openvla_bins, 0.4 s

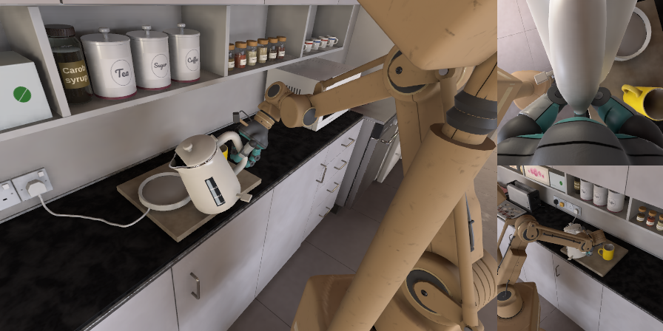R -33 -28 840, -59 80 10, -21 -27 94, 27, tips 0 -8 118, 8 5 119, -47 27 118. Camera 651, 8 -82 -56

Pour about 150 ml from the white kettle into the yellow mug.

184 101 155 138 178 132 23 128 128 128 128 128 127 128 128 128
